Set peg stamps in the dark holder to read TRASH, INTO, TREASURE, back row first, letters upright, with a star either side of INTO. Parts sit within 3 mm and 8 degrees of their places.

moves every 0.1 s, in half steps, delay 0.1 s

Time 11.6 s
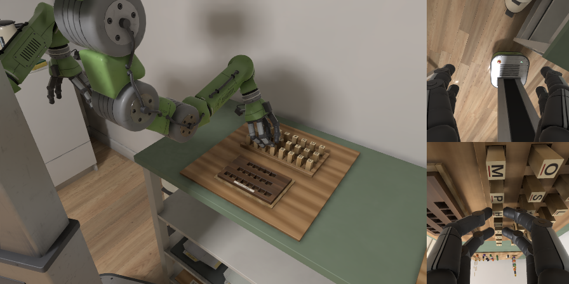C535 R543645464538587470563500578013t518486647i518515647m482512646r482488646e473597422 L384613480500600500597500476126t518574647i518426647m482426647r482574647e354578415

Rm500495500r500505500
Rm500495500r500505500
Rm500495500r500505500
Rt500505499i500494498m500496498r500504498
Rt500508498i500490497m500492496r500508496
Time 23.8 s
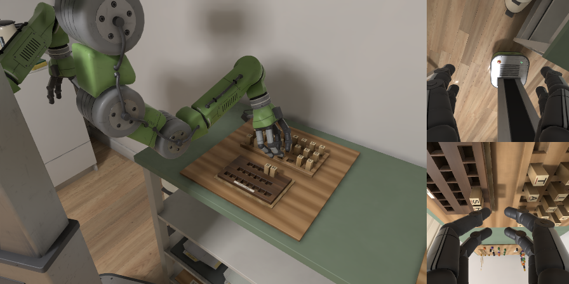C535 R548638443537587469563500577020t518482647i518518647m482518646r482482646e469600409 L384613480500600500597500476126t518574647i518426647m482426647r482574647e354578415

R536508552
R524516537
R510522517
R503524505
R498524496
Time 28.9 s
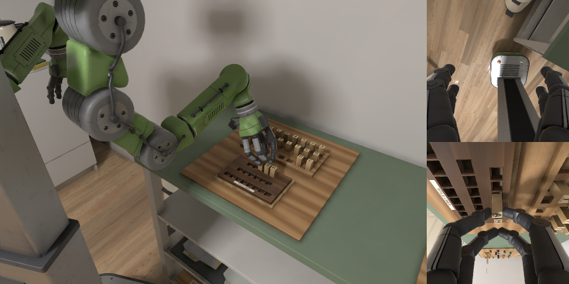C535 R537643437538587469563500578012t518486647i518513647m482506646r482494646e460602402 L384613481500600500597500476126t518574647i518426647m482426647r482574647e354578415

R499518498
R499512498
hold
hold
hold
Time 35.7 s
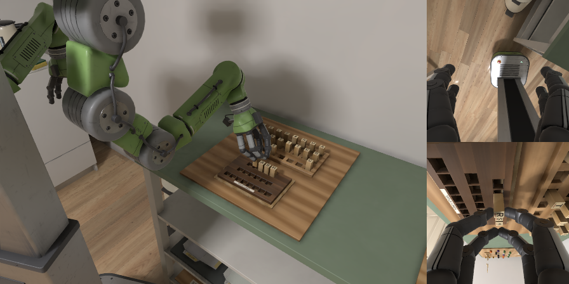C535 R532641440538588470563500578012t518488647i518516646m482506646r482494646e459603402 L384613480500600500597500476126t518574647i518426647m482426647r482574647e354578415

R501508497
R501510497
R499512498
R496518497
R496518497
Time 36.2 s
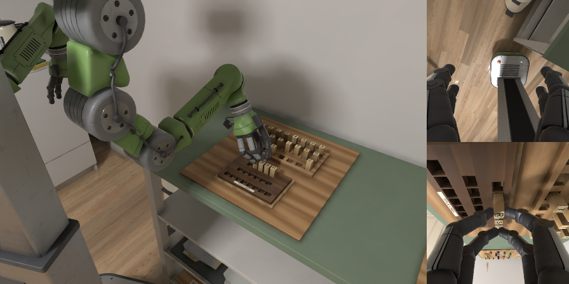C535 R533643440538588470563500578012t518488647i518516646m482506646r482494646e459603402 L384613480500600500597500476126t518574647i518426647m482426647r482574647e354578415

R498512496
hold
R499500498
hold
hold
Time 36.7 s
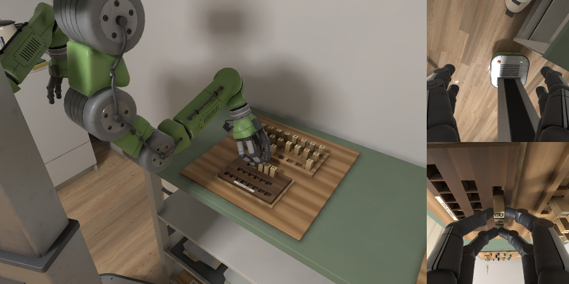C535 R533646440538588470563500578012t518488647i518516646m482506646r482494646e459604401 L383613480500600500597500476126t518574647i518426647m482426647r482574647e354578415

hold
Rt500503499i500495499m500496499r500504499
R498500496t500499500i500499500m500499500r500501500
Ri500501500m500501500r500499500
Rt500498500i500502500m500502500r500498500
R499498498t500498500i500502500
R499494498t500497500i500503500m500503500r500497500
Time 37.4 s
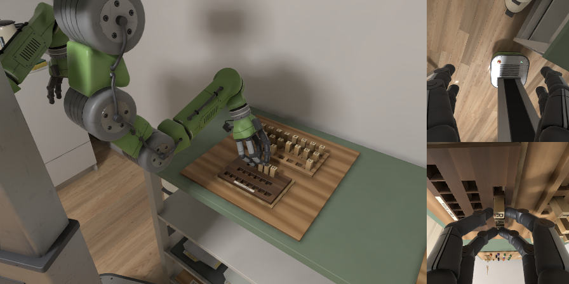C535 R532646439538588470563500578015t518487647i518518647m482508647r482493647e459604401 L384613481500600500597500476126t518574647i518426647m482426647r482574647e354578415

R499478498t500496500i500505500m500509500r500490500
R501462502i500503500m500509500
R510460513i500501500
R521472525i500497500
R535482541i500496500
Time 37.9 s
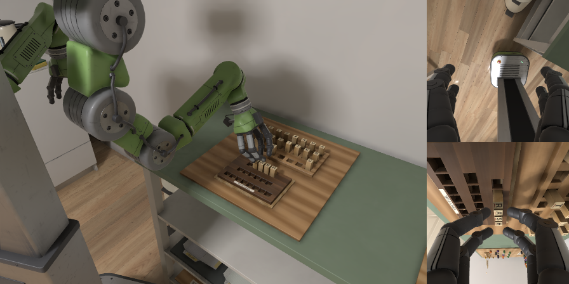C535 R533640441538588470563500578024t518482647i518522647m482516647r482483647e460602403 L383613480500600500597500476126t518574647i518426647m482426647r482574647e354578415

R548490555
R553494561
R552500559
R541506549
R530514535
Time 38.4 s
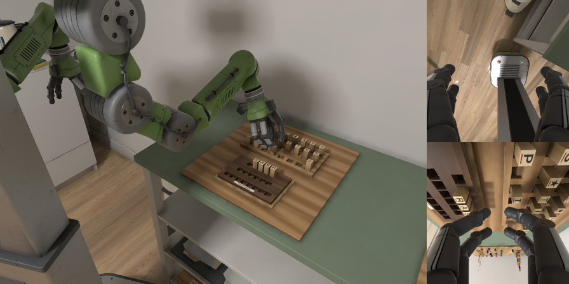C535 R545638454537587469563500578020t518482647i518518647m482518647r482482647e472598416 L384613481500600500597500476126t518574647i518426647m482426647r482574647e354578415

R515522517
R503524505
R497524499
R497518499
R499512498
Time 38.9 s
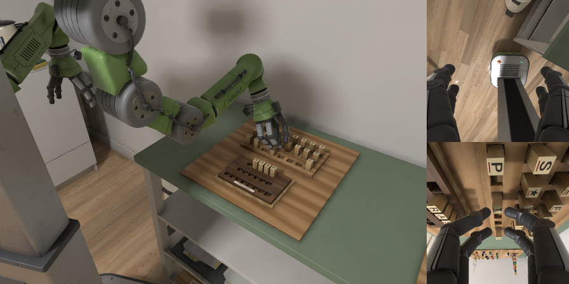C535 R549643459538587469563500578020t518482647i518518647m482518647r482482647e475598420 L384613480500600500597500476126t518574647i518426647m482426647r482574647e354578415

hold
hold
hold
R496498497t500503500i500497500m500497500r500503500
R496500497t500506500i500495500m500494500r500505500
Ri500495500r500505500
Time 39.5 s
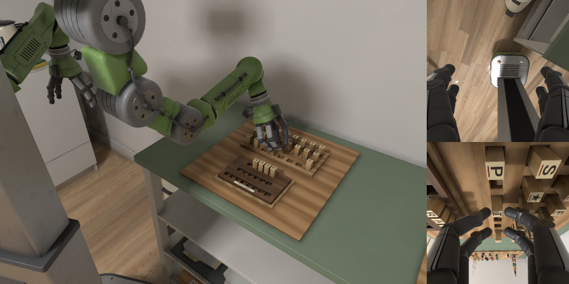C535 R549645459538588470563500578019t518483647i518518647m482517647r482483647e475598420 L384613480500600500597500476126t518574647i518426647m482426647r482574647e354578415

Rt500506500i500495500m500494500r500505500
Rt500500499i500500499m500494500r500505500
Ri500500499m500494500r500505500
Rm500494500r500506500
Rr500506500
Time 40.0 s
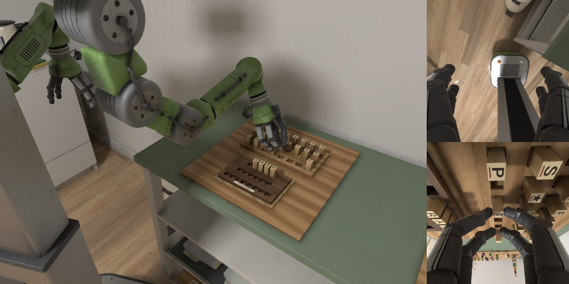C535 R549645459538588470563500578014t518486647i518516647m482508647r482491647e475598420 L384613480500600500597500476126t518574647i518426647m482426647r482574647e354578415

R497498499t500503499i500495499m500496498r500504498
Rt500507498i500491497m500492495r500507495
hold
Ri500491497m500492496r500507496
Rr500507497
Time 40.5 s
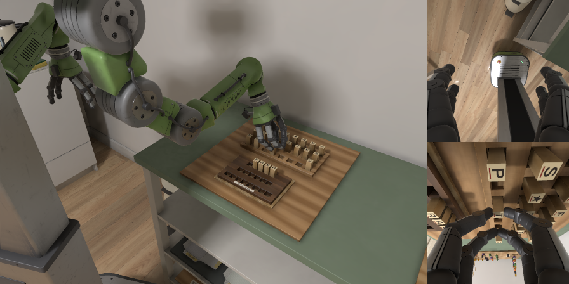C535 R549645459538588470563500578012t518487646i518515646m482505646r482493645e475598420 L384613480500600500597500476126t518574647i518426647m482426647r482574647e354578415

R499496498
R499486498
R499470498
R499450498
R495436498
R482442491
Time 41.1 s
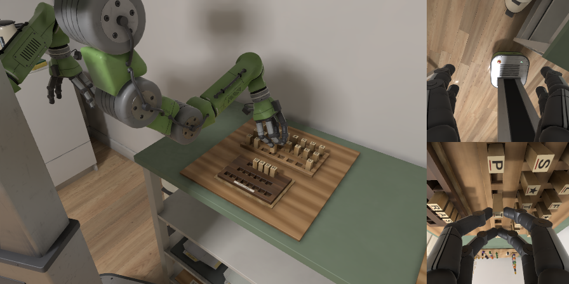C535 R549640459538588470563500578012t518487646i518515646m482505646r482493646e475597420 L384613480500600500597500476126t518574647i518426647m482426647r482574647e354578415

R466460481
R448478469
R435488460
R429496449
R433500448
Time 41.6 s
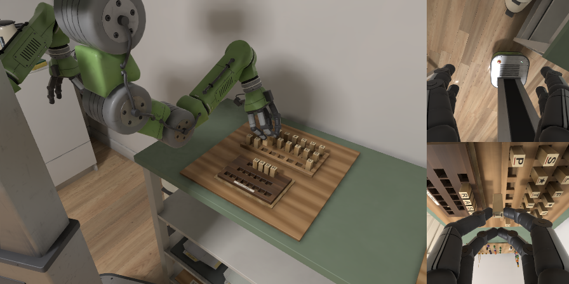C535 R540631454538588470563499578012t518487646i518515646m482505646r482493646e469597415 L384613480500600500597500476126t518574647i518426647m482426647r482574647e354577415

R447508454
R463516464
R483530477
R497542488
R502542495
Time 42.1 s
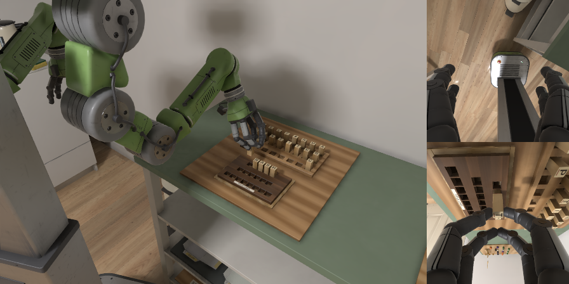C535 R528634444538588470563499578012t518487646i518515646m482505646r482493646e460601404 L383613480500600500597500476126t518574647i518426647m482426647r482574647e354578415

R501532497
R499516498
hold
hold
hold
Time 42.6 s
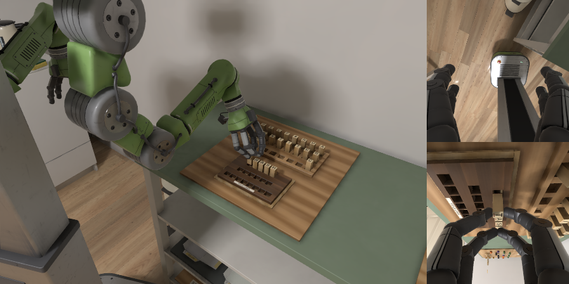C535 R529641443538588470563500578012t518487646i518515646m482505646r482493646e459603403 L384613480500600500597500476126t518574647i518426647m482426647r482574647e354578415

R499502498
R500508500
R500512500
R499514498
R499516498
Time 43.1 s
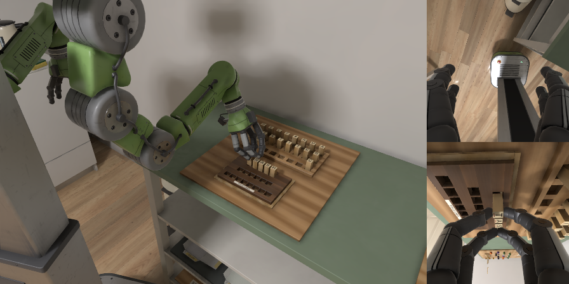C535 R529642443538588470563500578012t518487646i518515646m482505646r482493646e459604403 L384613481500600500597500476126t518574647i518426647m482426647r482574647e354578415

R500518496
hold
hold
R497500499
hold
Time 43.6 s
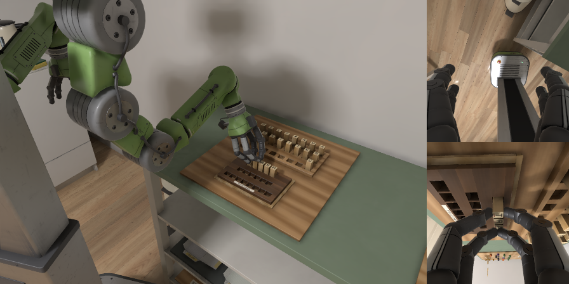C535 R529645443538588470563500578012t518487646i518515646m482505646r482493646e459604402 L384613481500600500597500476126t518574647i518426647m482426647r482574647e354578415

Rt500504498i500494498m500495498r500506498
R498500496t500501499i500498499m500498499r500502499
Rt500499500i500501500m500501500r500499500
Rt500499500i500501500m500501500r500499500
R498498496t500498500i500502500m500502500r500498500
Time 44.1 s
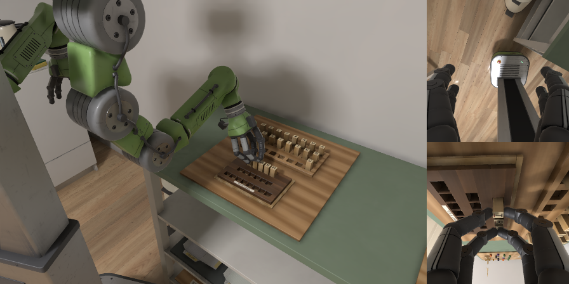C535 R529646443538588470563500578013t518486646i518516647m482506646r482492646e458604402 L384613481500600500597500476126t518574647i518426647m482426647r482574647e354578415

Rt500497500i500502500m500502500r500498500
R499494498t500496500i500504500m500506500r500494500
R500478500t500498500i500503500m500510500r500492500
R503462501i500501500
R516460510i500499500r500496501
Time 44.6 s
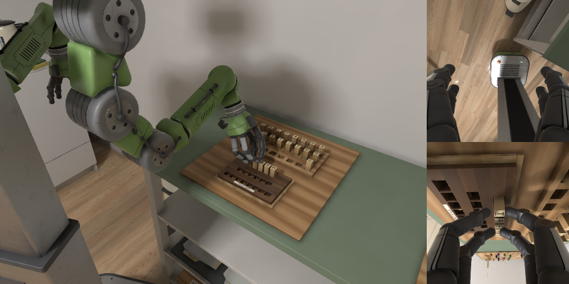C535 R529644443538588470563500578021t518482646i518519647m482512646r482487646e459604402 L384613481500600500597500476126t518574647i518426647m482426647r482574647e354578415

R533472522i500498500m500503501r500498501
R556482538
R570490549
R579496555
R579498555
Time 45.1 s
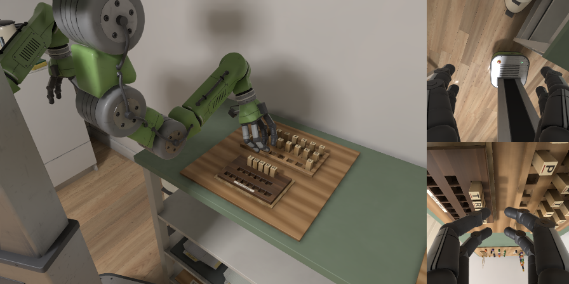C535 R539638450537588469563500578020t518482646i518518647m482518647r482482647e467601412 L383613480500600500597500476126t518574647i518426647m482426647r482574647e354578415

R579498553
R579496553
R579496553
R576498552
R562506546
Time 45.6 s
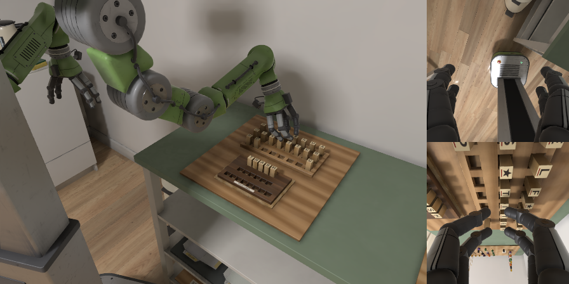C535 R560638464537587469563501577020t518482646i518518647m482518647r482482647e484592428 L384613480500600500597500476126t518574647i518426647m482426647r482574647e354578415

R545514534
R521522517
R506526504
R496526497
R497518499
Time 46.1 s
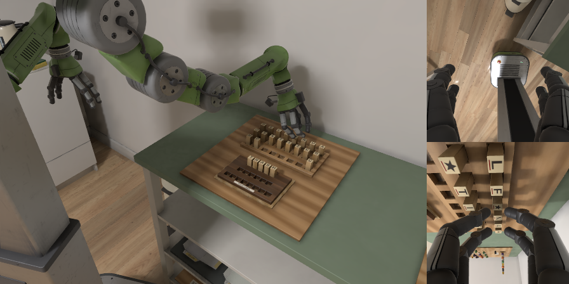C535 R570642472537588469563501578020t518482646i518518647m482518647r482482647e493584435 L384613481500600500597500476126t518574647i518426647m482426647r482574647e354578414

R497510499
hold
hold
hold
hold
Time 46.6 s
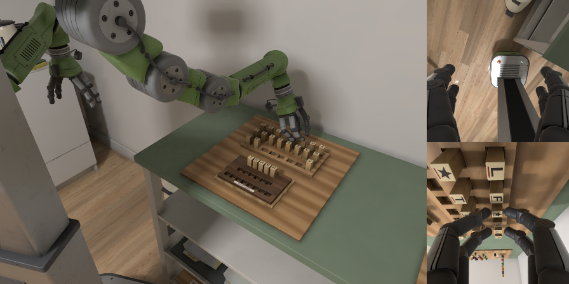C535 R570645472538588470563500578020t518482646i518518647m482518647r482482647e493584435 L384613480500600500597500476126t518574647i518426647m482426647r482574647e354578415

hold
hold
R496496497
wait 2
R497498499
hold
Rt500504500i500495500m500494500r500505500
R497500499
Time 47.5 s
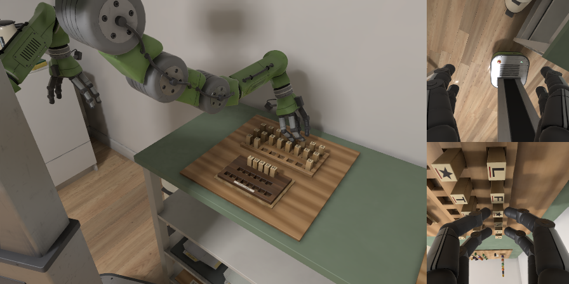C535 R570645472538588470563500578018t518483646i518517647m482517647r482483647e492585435 L384613480500600500597500476126t518574647i518426647m482426647r482574647e354578414

R498502501t500504500i500495500m500494500r500506500
Rt500499500i500499500m500494500r500506500
Rt500499500m500494500r500506500
Rm500494500r500506500
Rm500495500r500506500
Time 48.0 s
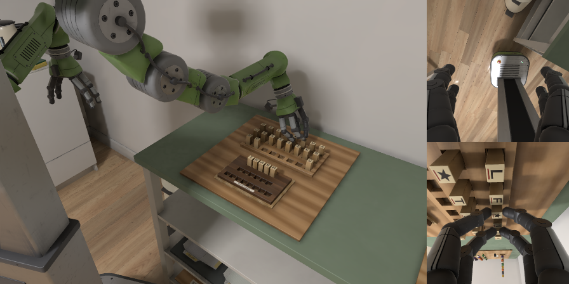C535 R570646472538588470563500578015t518484647i518515647m482509647r482491647e493584435 L384613480500600500597500476126t518574647i518426647m482426647r482574647e354578414

Rt500504499i500494498m500495498r500504498
Rt500507497i500490496m500492495r500507495
hold
Rt500507498i500490497m500492496r500508496
hold
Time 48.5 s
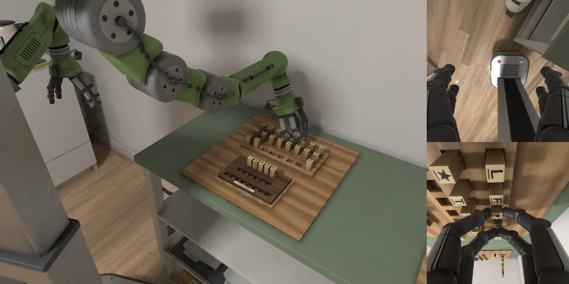C535 R570646472538588470563500578012t518485646i518513647m482505646r482493646e493584435 L384613480500600500597500476126t518574647i518426647m482426647r482574647e354578414

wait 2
R498490496
R498478496
R497460499
R497438499
R493436490
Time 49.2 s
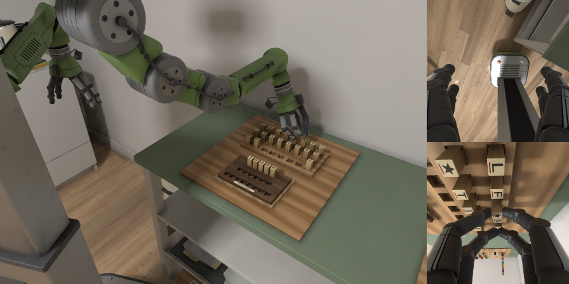C535 R570640472538588470563500578012t518485647i518513647m482506646r482494646e492584435 L384613480500600500597500476126t518574647i518426647m482426647r482574647e354578414

R484450472
R474470450
R464482429
R456492417
R452498412
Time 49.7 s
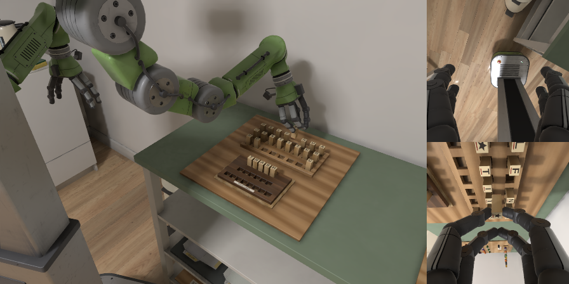C535 R566631463538588471563499578012t518485647i518513647m482506646r482494646e487589428 L384613481500600500597500476126t518574647i518426647m482426647r482574647e354577414

R452500412
R451500415
R449500416
R447500417
R446500415
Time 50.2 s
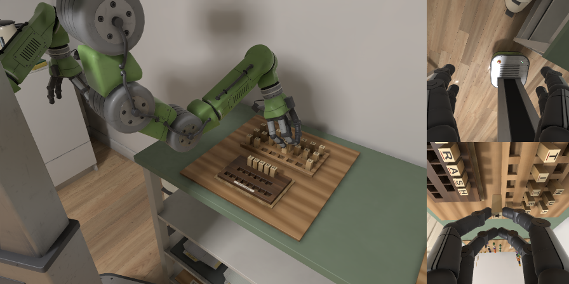C535 R554631442538588471562499578012t518485647i518513647m482506646r482494646e474599412 L384613480500600500597500476126t518574647i518426647m482426647r482574647e354577415

R445500417498502501500
R448504427
R457512443
R474522464e464502471
R489536481e479502483
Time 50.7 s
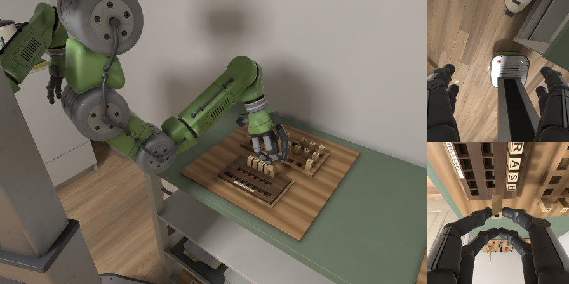C535 R540632422538588470563499578012t518485647i518513647m482506646r482494646e458603397 L383613480500600500597500476126t518574647i518426647m482426647r482574647e354577415

R499542494e489506492
R501540497e494508496
R501524497
R499510498
R499500498
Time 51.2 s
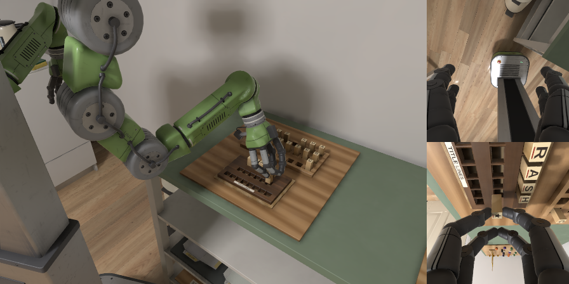C535 R540641421537588469563500578012t518485647i518513647m482506646r482494646e456604396 L384613481500600500597500476126t518574647i518426647m482426647r482574647e354578415

hold
hold
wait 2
R500500500
hold
R499500498
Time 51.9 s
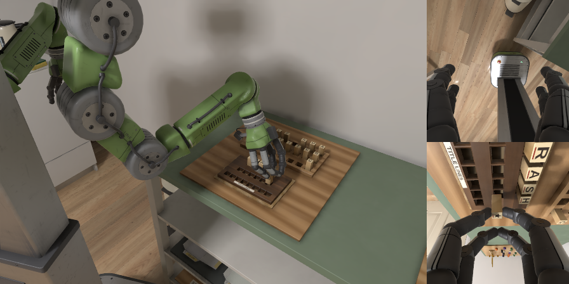C535 R540641421538588470563500578012t518485647i518513647m482506646r482494646e456604396 L384613480500600500597500476126t518574647i518426647m482426647r482574647e354578415

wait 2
R500502500
R502506504
R501510502
R498512501
R496518497505500496500
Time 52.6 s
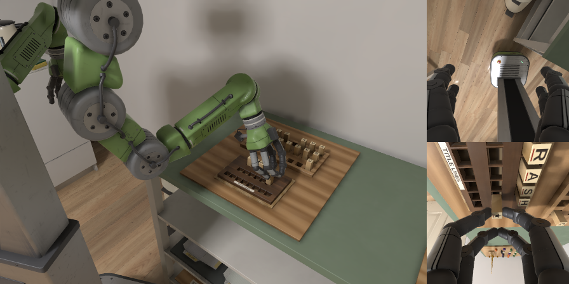C535 R540642421537588470563500577012t518485647i518513647m482506646r482494646e456604396 L384613480500600500597500476126t518574647i518426647m482426647r482574647e354578415

R496518497508500494500
R497512495506500495500
hold
hold
hold
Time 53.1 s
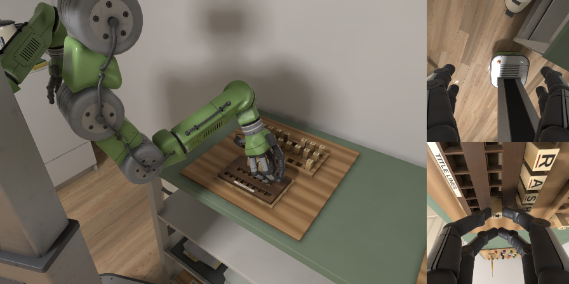C535 R540646421540587473563495577011t518485647i518513647m482506646r482494646e454605394 L383613480500600500597500476126t518574647i518426647m482426647r482574647e354577415

Rt500505498i500493497m500494498r500506498
Rt500502499i500498499m500498499r500502499
Rt500499500i500501500m500501500r500499500
Rt500499500i500501500m500501500r500499500
Rt500498500i500502500m500502500r500498500
R497496499t500497500i500502500m500502500r500498500
